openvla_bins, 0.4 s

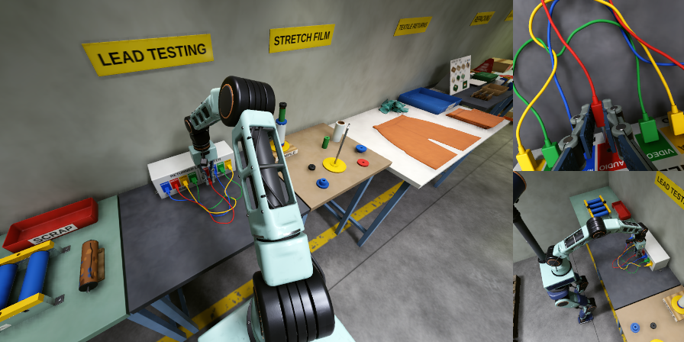R -214 39 859, -1 74 67, -86 33 -38, 14. Base. Camera 682, 0 -73 -68

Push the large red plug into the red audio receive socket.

125 124 132 128 130 125 0 128 128 128
